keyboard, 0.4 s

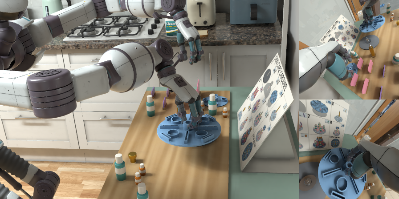R 76 680 1252, 1 100 -3, 58 -3 -82, 25, tips 22 36 153, 34 81 154, 9 82 154. L 119 608 1680, 0 100 0, -57 0 82, 34, tips 21 -31 153, 33 -85 154, 9 -85 154. Base. Camera 821, -4 42 90, 100 8 0

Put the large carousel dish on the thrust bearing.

R> d21 w84 q1 x15
